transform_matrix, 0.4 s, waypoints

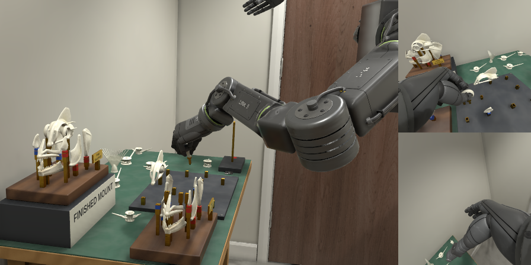R 426 -405 497, 72 46 -52, 47 -87 -11, 81, tips 13 -10 103, 18 89 104, 3 90 105, -11 90 102, -24 88 86. L 518 93 135, 6 -49 -87, -99 -13 0, 0, tips 13 -37 104, 19 -45 105, 6 -48 105, -8 -35 50, -18 -34 45. Base. Camera 306 1133 424, 17 -96 -22, -98 -19 3
right matrix: 0.511 0.471 0.719 0.426 0.164 -0.875 0.456 -0.405 0.844 -0.115 -0.524 0.497; gripper: 0.081; thumb: 0.013 -0.010 0.103; index: 0.018 0.089 0.104; middle: 0.003 0.090 0.105; ring: -0.011 0.090 0.102; little: -0.024 0.088 0.086
left matrix: 0.111 -0.992 0.065 0.518 -0.860 -0.129 -0.494 0.093 0.498 -0.001 -0.867 0.135; gripper: 0.000; thumb: 0.013 -0.037 0.104; index: 0.019 -0.045 0.105; middle: 0.006 -0.048 0.105; ring: -0.008 -0.035 0.050; little: -0.018 -0.034 0.045
base: 0.000 0.000 0.000

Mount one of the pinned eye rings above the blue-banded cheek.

right matrix: 0.511 0.470 0.720 0.426 0.165 -0.875 0.455 -0.404 0.844 -0.113 -0.524 0.497
left matrix: 0.107 -0.993 0.056 0.524 -0.860 -0.121 -0.496 0.237 0.499 0.005 -0.867 0.161; thumb: 0.013 -0.041 0.103; index: 0.019 -0.043 0.104; middle: 0.005 -0.045 0.103
